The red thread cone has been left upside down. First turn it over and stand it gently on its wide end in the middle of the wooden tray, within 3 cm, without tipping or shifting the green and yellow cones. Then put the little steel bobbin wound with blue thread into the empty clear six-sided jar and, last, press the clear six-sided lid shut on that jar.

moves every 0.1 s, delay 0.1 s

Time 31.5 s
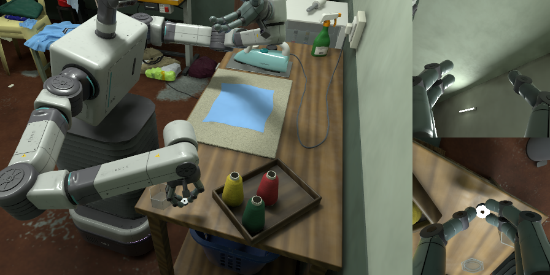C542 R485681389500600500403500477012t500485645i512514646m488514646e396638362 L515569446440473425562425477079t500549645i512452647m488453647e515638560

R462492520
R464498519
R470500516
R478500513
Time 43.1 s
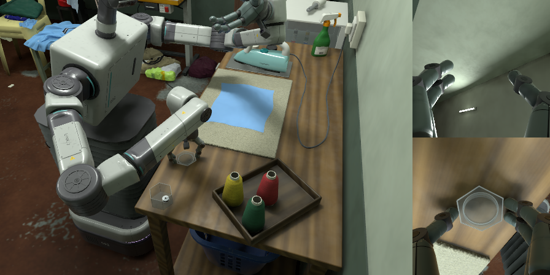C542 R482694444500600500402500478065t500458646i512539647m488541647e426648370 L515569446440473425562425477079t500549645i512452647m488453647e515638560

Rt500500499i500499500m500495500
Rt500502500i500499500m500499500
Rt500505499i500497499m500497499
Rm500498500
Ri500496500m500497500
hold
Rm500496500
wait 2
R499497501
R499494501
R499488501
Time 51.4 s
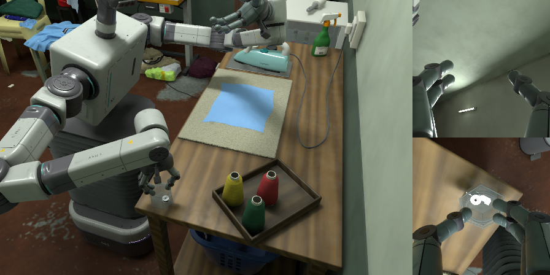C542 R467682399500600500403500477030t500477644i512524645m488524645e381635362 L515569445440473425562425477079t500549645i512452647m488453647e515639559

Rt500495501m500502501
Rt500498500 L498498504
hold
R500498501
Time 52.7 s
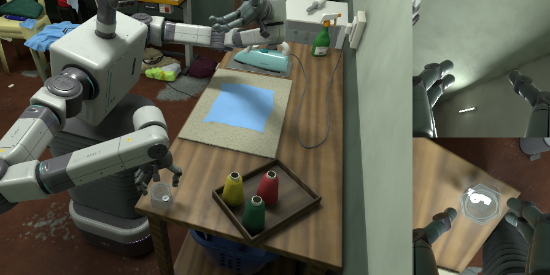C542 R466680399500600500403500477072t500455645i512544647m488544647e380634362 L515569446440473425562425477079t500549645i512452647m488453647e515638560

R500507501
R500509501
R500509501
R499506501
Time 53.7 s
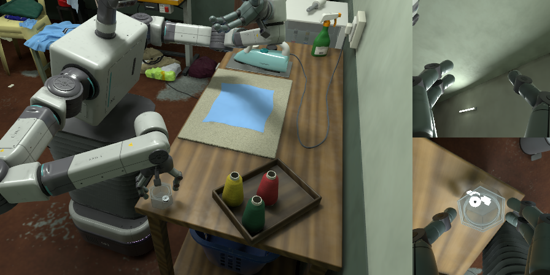C542 R466684399500600500403500477071t500456645i512544647m488543647e380635362 L515569446440473425562425477079t500549645i512452647m488453647e515638560

Rt500505500i500495500m500495500
Rt500505500i500495500m500495500
Rt500499500i500499500m500500499
Rt500503500i500498500m500498500
Rt500505499i500497499m500497499
R499497501
R499494501m500496500
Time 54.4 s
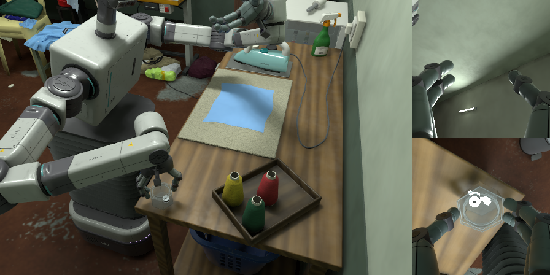C542 R466684399500600500403500477062t500460645i512539647m488539647e380635362 L515569446440473425562425477079t500549645i512452647m488453647e515638560

R499493501
hold
hold
hold
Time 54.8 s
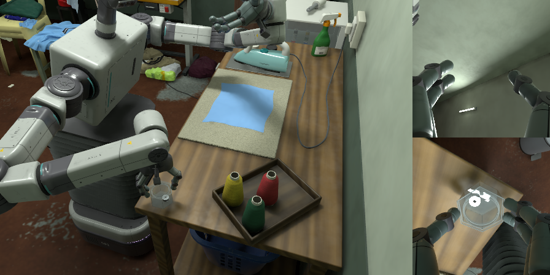C542 R466683399500600500403500477062t500460645i512539646m488539647e380635362 L515569446440473425562425477079t500549645i512452647m488453647e515638560

R500500502 L495507500500500495500t500501500i500499500m500498500
R500502502 L491516498499499490500
R499503501 L487523496499498485500t500501500
R499502501 L486526496499498483500
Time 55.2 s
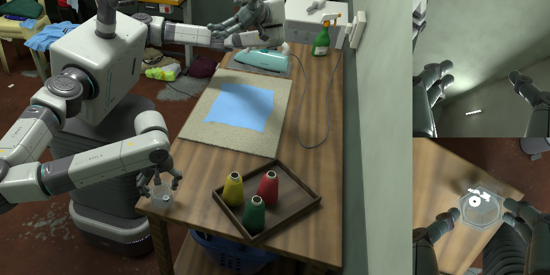C542 R467684399500600500403500477062t500460645i512539646m488539647e380635362 L513574445438478425555420478081t500549645i512452647m488451647e515639560

L484528496499498481500
L483530495499498480500
L483530495499499480500
L484530495499499480500
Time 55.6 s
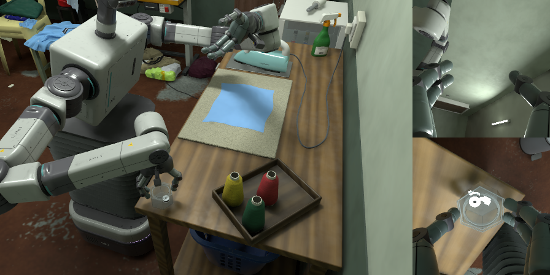C542 R466684399500600500403500477062t500460645i512539646m488539647e380635362 L506586442436494423533407480081t500550645i512452647m488451647e515640562

L483531495499498480500
L483530495499498481500
L483530496499498480500
L483532495499498480500e501497507
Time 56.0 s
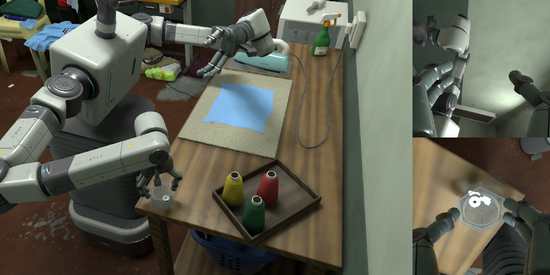C542 R466684399500600500403500477062t500460645i512539646m488539647e380635362 L500600439439510422506402482081t500550645i512452647m488451647e515641564

L483530495499498480500
L483530495500498480500
L483530495499498481500
L483531495499498480500
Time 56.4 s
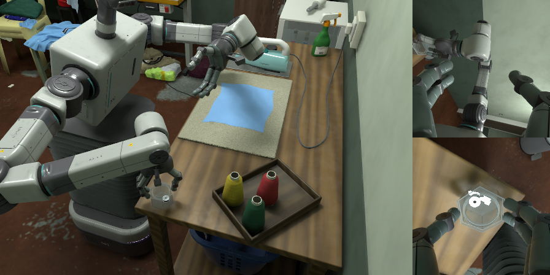C542 R466684399500600500403500477062t500460645i512539646m488539647e380635362 L493614436447526420478404483081t500550645i512452647m488451647e515639568

L483531495499498480500
L483529495499498481500
L482530495499498481500
L482531495499498480500
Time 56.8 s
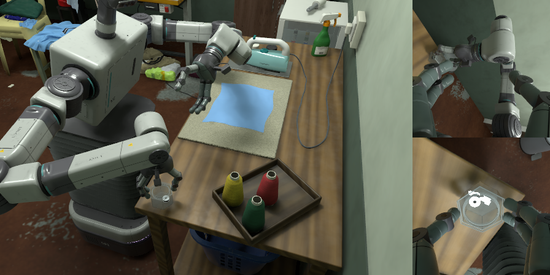C542 R466684399500600500403500477062t500460645i512539646m488539647e380635362 L487628433458538418453413484081t500550645i512452647m488451647e516638570

L483530496499498480500
L483531495500498480500
L482531495500498481500
L482531495499498481500e498475491
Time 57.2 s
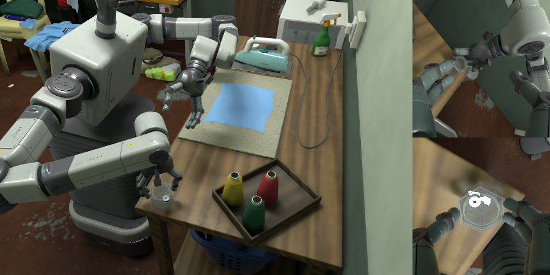C542 R466684399500600500403500477062t500460645i512539646m488539647e380635362 L480641430473548416431430483081t500550645i512452647m488451647e516632570

L482531495499498480500
L481532495499498480500
L481531495499498481500
L482532495499498480500
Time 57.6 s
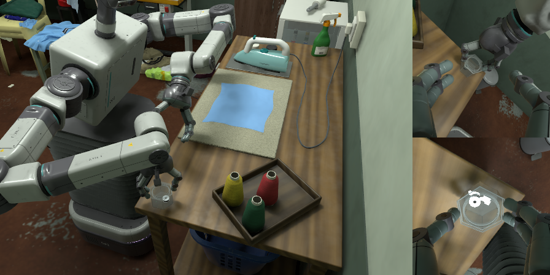C542 R466684399500600500403500477062t500460645i512539646m488539647e380635362 L473655428489552415415451482081t500550645i512452647m488451647e515621566

L483531495500498480500
L483533495500497480500
L483531494499497480500
L483531493498498480500
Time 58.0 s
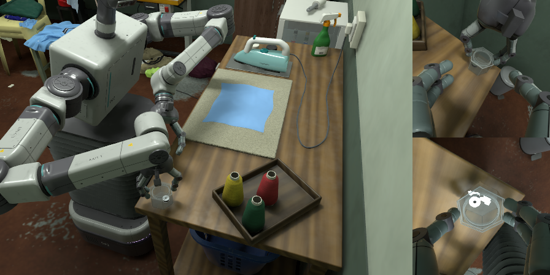C542 R466684399500600500403500477062t500460645i512539646m488539647e380635362 L467669425505552415405476479081t500550645i512452647m488451647e513618554

L485535488499498482500e490518460
L490539481499498485500e487521458
L498537471499498490500e487522463
L504532466
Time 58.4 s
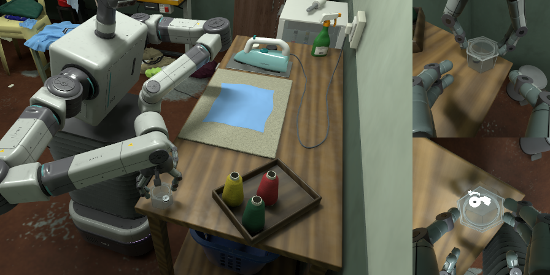C542 R466684399500600500403500477062t500460645i512539646m488539647e380635362 L462684418519548414403498477081t500550645i512452647m488451647e509625539

L508519466
L507509469
L506503476
L504501483
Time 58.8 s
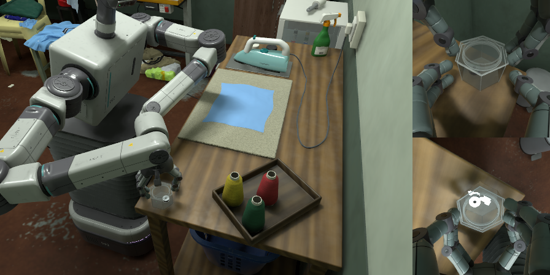C542 R466684399500600500403500477062t500460645i512539646m488539647e380635362 L465692404521547414403500477081t500550645i512452647m488451647e504632528

L502500492
hold
hold
L499498502
Lt500497500i500502500m500502500
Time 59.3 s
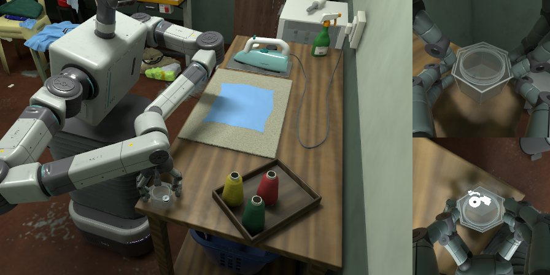C542 R466684399500600500403500477062t500460645i512539646m488539647e380635362 L466693400521547414403500477081t500550645i512452647m488451647e503633525

Lt500495500i500504500m500504500
hold
Li500505500m500504500
Li500504500m500504500
Lt500498500i500505500m500504500
Lt500497500i500505500m500505500
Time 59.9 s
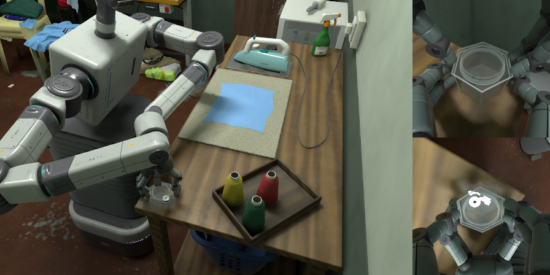C542 R466684399500600500403500477062t500460645i512539646m488539647e380635362 L466693401521547414403500477071t500545645i512457647m488456647e503633525

Lt500495500i500499500m500505500
Lt500495500i500499500m500505500
Lt500495500m500505500
Lt500495500m500505500
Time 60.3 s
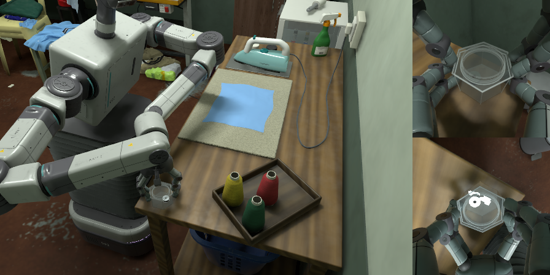C542 R466684399500600500403500477062t500461645i512539646m488539647e380635362 L466693401521547414403500477064t500540645i512457647m488462647e503633525

Lt500501500m500501500
Lt500495499i500505499m500504499
Lt500488498i500510499m500509498
Lt500483497i500513499m500513498
Li500510499
Lt500483497i500510499m500515498
Lt500483497
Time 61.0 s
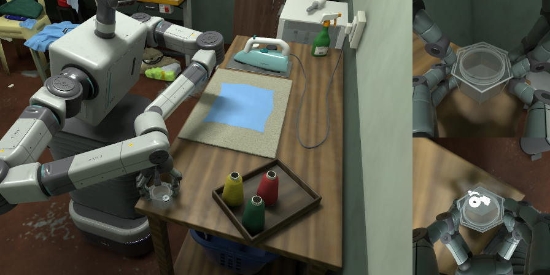C542 R466684399500600500403500477061t500461645i512539646m488539647e380635362 L466693400520547414403500477058t500537645i512462646m488463647e503633525

Li500509499
Rt500505500i500495500m500495499
R499497501t500507500i500494500m500493499
R499496501
R499495501t500508499
R500495501
hold
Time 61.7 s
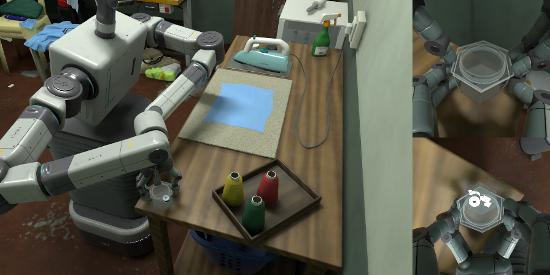C542 R466683399500600500403500477061t500461645i512539647m488538647e380635362 L466693401521547414403500477057t500537645i512462646m488463647e503633525

hold
R499498501
hold
R499497501
R499495501
R499491501
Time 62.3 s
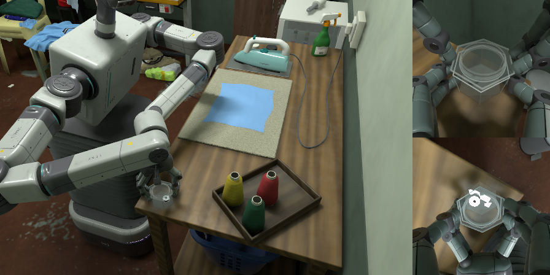C542 R466683399500600500403500477061t500461645i512539647m488538647e381635362 L466693401521547414403500477057t500537645i512462646m488463647e503633525

R499489502
R500489502
hold
hold
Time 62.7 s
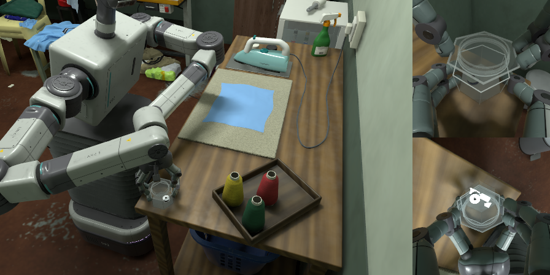C542 R466680399500600500403500477061t500461645i512539647m488538647e381635362 L466693401521547414403500477057t500537645i512462646m488463647e503633525

hold
hold
R499502501
R499506501500499500500
R499508502
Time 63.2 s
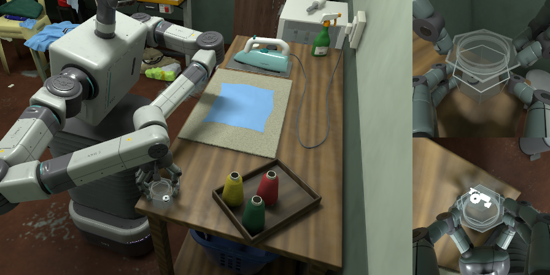C542 R467680399500600500403500477061t500461645i512539647m488538647e381635362 L466693401521547414403500477057t500537645i512462646m488463647e503633525

R500508502
R500506502
R499504501
R499501501
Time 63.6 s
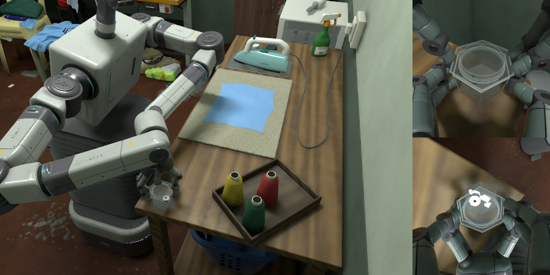C542 R467684399500600500403500477061t500461645i512539647m488539647e381635362 L466693401521547414403500477057t500537645i512462646m488463647e503633525

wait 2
Rt500504500i500497500m500497500
Rt500499500i500499500m500499500
Ri500501500m500501500
Rt500498500i500502500m500502500
Rt500498500i500503500m500503500
Rt500497500i500503500m500503500
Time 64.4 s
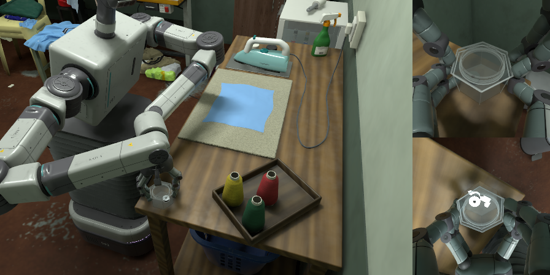C542 R466684399500600500403500477063t500460645i512540647m488540647e380635362 L466693401520547414403500477057t500537645i512462646m488463647e503633525

Ri500502500
Rt500496500
R500495501
R500486501t500496500
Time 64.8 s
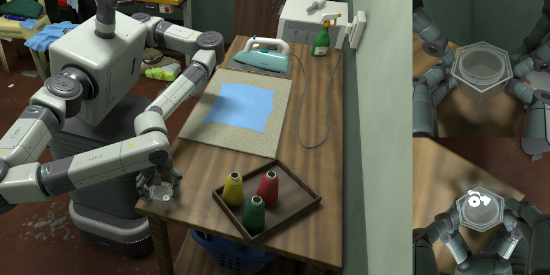C542 R466684399500600500403500477067t500458645i512542647m488542647e380635362 L466693401521547414403500477057t500537645i512462646m488463647e503633525

R500484502
R500490502t500499500
Rt500501500
R499498501
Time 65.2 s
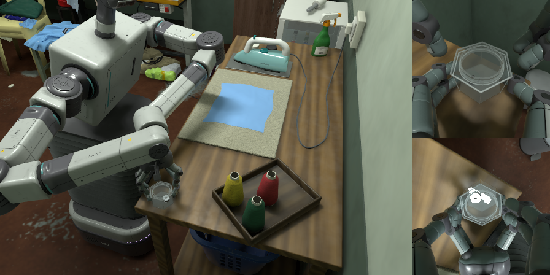C542 R467680399500600500403500477070t500455645i512542647m488542647e381635362 L466693401521547414403500477057t500537645i512462646m488463647e503633525

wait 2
Rt500503501i500497500m500497500
Rt500509501i500492500m500492500
Rt500512500i500488500m500488500
Rt500512500i500488500m500488500
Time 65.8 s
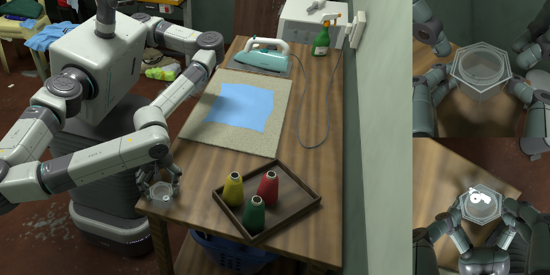C542 R467680399500600500403500477060t500461646i512538647m488538647e381635362 L466693401521547414403500477057t500537645i512462646m488463647e503633525

Ri500493500m500493500
Rt500507499i500495499m500495499
Rt500502500i500498500m500498500
Rt500504499i500497499m500497499
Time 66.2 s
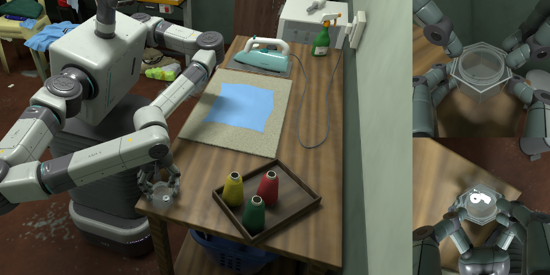C542 R467680399500600500403500477040t500472645i512528646m488529646e381635362 L466693401521547414403500477057t500537645i512462646m488463647e503633525

Rt500512497i500490498m500490498
Rt500501500i500499500m500499500
Rt500507498i500494499m500494499
Rt500495502i500502501m500502501
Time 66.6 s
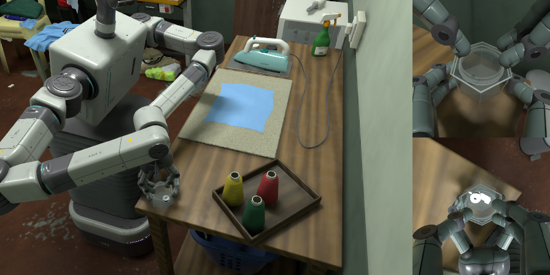C542 R467680399500600500403500477029t500478644i512523646m488524646e381635362 L466693401521547414403500477057t500537645i512462646m488463647e503633525

hold
R500502501
R500507501
R499510501
R499510501
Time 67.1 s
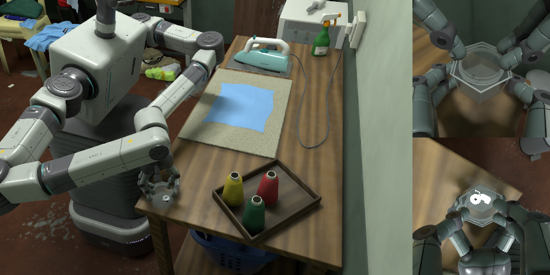C542 R467682399500600500403500477033t500474646i512524646m488525646e381635362 L466693401521547414403500477057t500537645i512462646m488463647e503633525

R499512501
R499515501i500501501
R499515501500501501500m500501501 Lm500517497
Rt500502500i500500501m500500501
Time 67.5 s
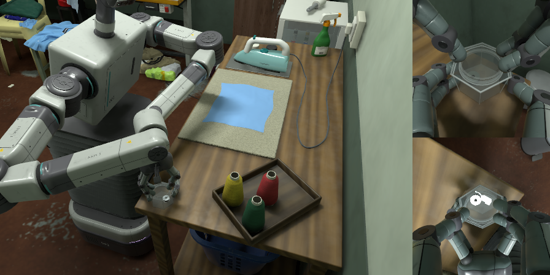C542 R467682399501600500403501477033t500474645i512525645m488525645e381635362 L466693401521547414403500477057t500537645i512462646m488463647e503633525

Rt500505499i500497500m500497500
R499515501t500509498i500494500m500494500
R499514501t500510497i500493499m500493499
R499508501t500507499i500495500m500495500
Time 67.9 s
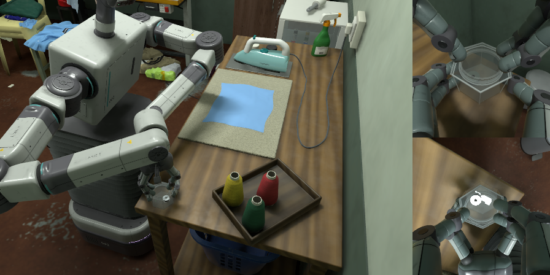C542 R467682399501600500403501477033t500475644i512525645m488525645e381635362 L466693401521547414403500477057t500537645i512462646m488463647e503633525

R499501501t500501500i500499501m500499501
R500494502t500494502i500502502m500502502
R500489502t500492502i500503501
R499489502t500495502i500503501m500502501
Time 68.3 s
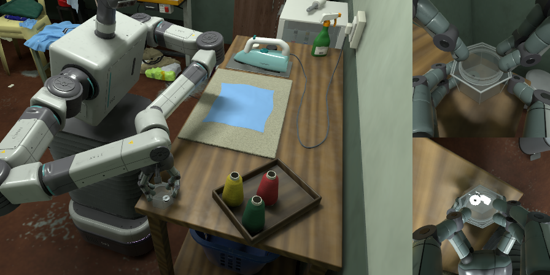C542 R467682399500600500403500477032t500475645i512525646m488525646e382636362 L466693400520547414403500477057t500537645i512462646m488463647e503633525

hold
Ri500501500
hold
Rt500498500i500502500m500503500
Rt500493499i500508500m500508500
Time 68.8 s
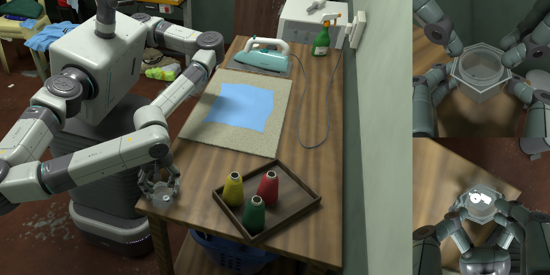C542 R467680399500600500403500477037t500472646i512527647m488526647e382635362 L466692401521547414403500477057t500537645i512462646m488463647e503632525

Rt500487499i500513500m500513500
Rt500485500i500515500m500515500
hold
hold
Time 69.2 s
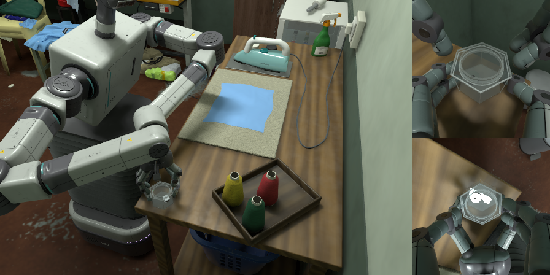C542 R467680399500600500403500477064t500459646i512540647m488539647e382635362 L466692401521547414403500477057t500537645i512462646m488463647e503632525

hold
hold
R499500501
R499505501
R500509501
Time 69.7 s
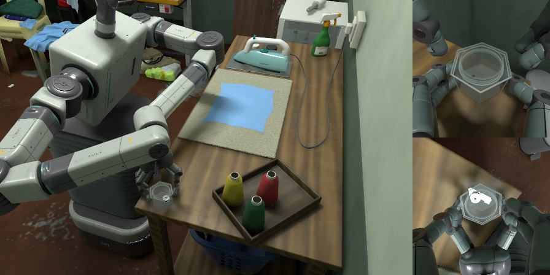C542 R467680399500600500403500477071t500455646i512543647m488543647e381635362 L466693401521547414403500477057t500537645i512462646m488463647e503632525

R500511501
R500509501
R499505501
hold
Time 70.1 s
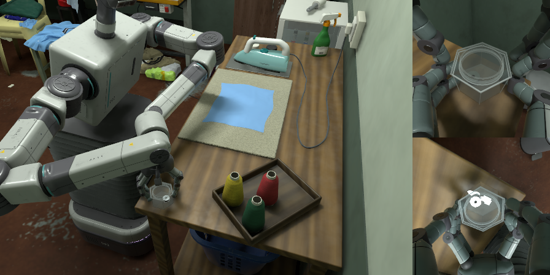C542 R467684399500600500403500478072t500454646i512543647m488543647e381635362 L466693401521547414403500477057t500537645i512462646m488463647e503633525

Rt500501500
Rt500502500
Rt500503500i500497500m500497500
Rt500505500i500495500m500495500
hold
Ri500495500m500495500
Ri500501500m500500499
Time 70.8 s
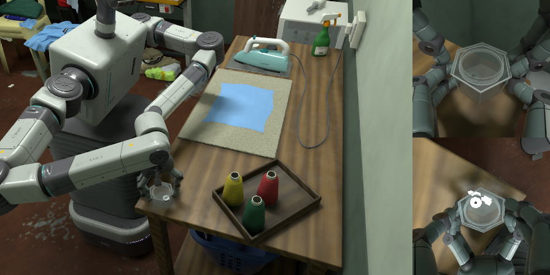C542 R467684399501600500402501478069t500454646i512540647m488541647e381635362 L466693401521547414403500476057t500537645i512462646m488463647e503633525

Ri500501500m500501500
Rt500502500i500499500m500499500
Rt500505500i500495500m500495500
Rt500508499i500492499m500493499
Rt500509499
Rm500493499
Rt500509500i500494500
Rt500509500i500494500m500493500
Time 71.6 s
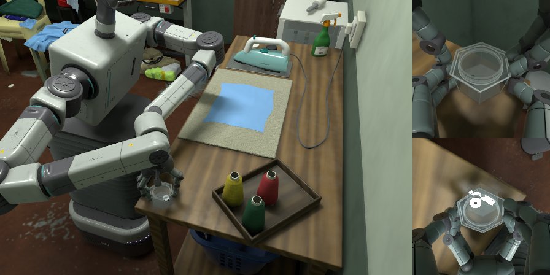C542 R467684399501600500402501478066t500456645i512538646m488539646e380635362 L466693401521547414403500476057t500537645i512463646m488463647e503633525

hold
Rm500494500
hold
hold
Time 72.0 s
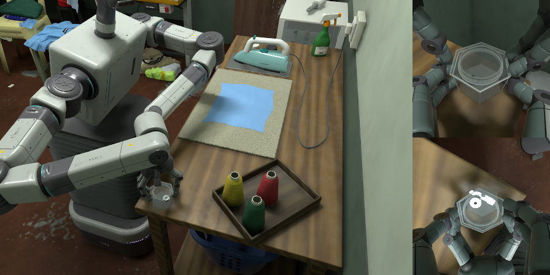C542 R467684399501600500402501478064t500457645i512538647m488538647e380635362 L466693401521547414403499476057t500537645i512463646m488463647e503633525

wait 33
R499500503
R499499503
R499498503
R499497503
R499497502t500508499i500493499m500493499
R500497502i500492499m500492499
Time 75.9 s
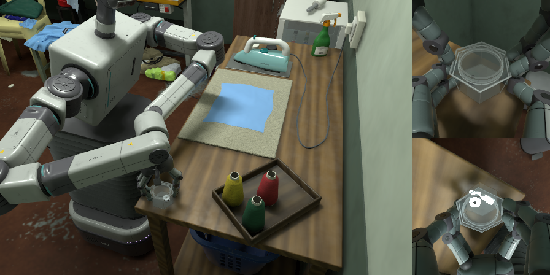C542 R467684399501600500402501478062t500459646i512537647m488538647e381635362 L466693401521547414403500476057t500537645i512462646m488463647e503633525

hold
hold
hold
R499494502e502497499
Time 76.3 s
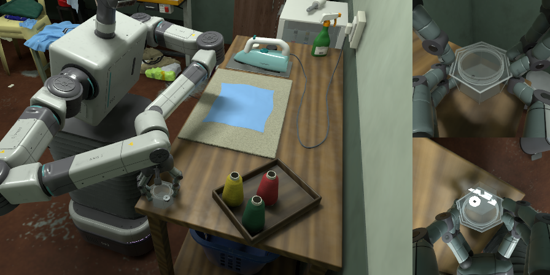C542 R467684399500600500403500478061t500459645i512537647m488537646e381635362 L466692401521547414403500476057t500537645i512462646m488463647e503633525

R499491502
R500488501
R499490501
R499492501
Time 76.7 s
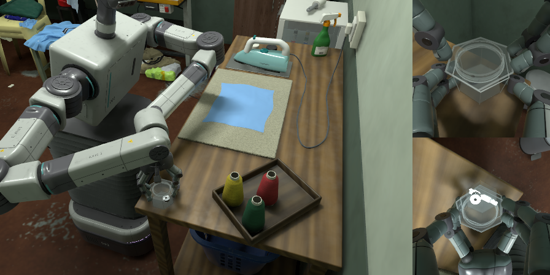C542 R467681399500600500403500477060t500459645i512536647m488536646e381634362 L466692401521547414403500477057t500537645i512462646m488463647e503633525

hold
hold
hold
R499502500
R498506499
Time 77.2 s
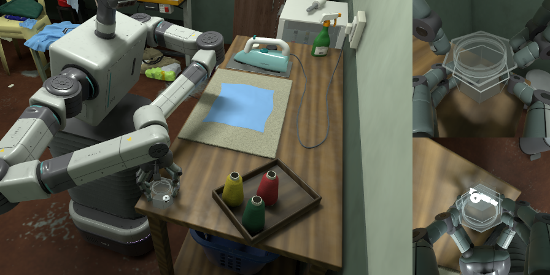C542 R467679399500600500403500477060t500459645i512536647m488536646e381634362 L466693401521547414403500477057t500537645i512462646m488463647e503633525

R498507499
R499506500
R499505501
R499504502
